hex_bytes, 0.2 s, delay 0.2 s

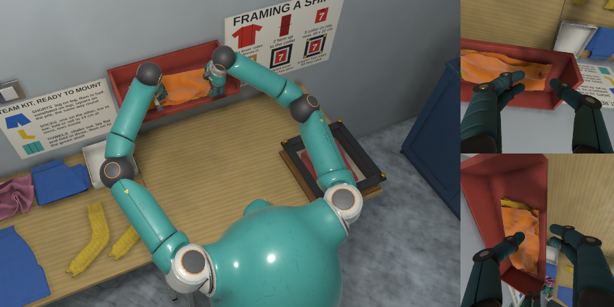R -58 1053 1068, -20 89 42, 37 46 -80, 40, tips 0 -29 146, 12 28 147, -12 27 147. L -268 1052 993, -18 89 42, -89 4 -46, 40, tips 0 29 146, 12 -28 147, -12 -28 147. Base. Camera 1491, 1 81 59, 100 -1 0

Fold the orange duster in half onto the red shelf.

800800800800800800AFC80080080080080080080080080077C80B85E80C801729B588007E87FA8008147FB8008147FB800800800
